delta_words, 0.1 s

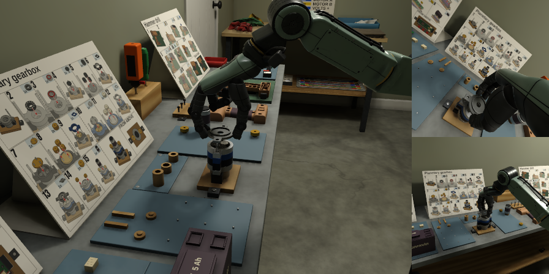R 30 323 742, 1 100 0, -97 1 22, 49, tips 20 21 149, 31 89 150, 9 89 150, -13 52 67. Camera 437, 0 42 91, 100 0 0

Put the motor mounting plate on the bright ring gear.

R down 4 close 15t501516498i498492498m500492498r500500500
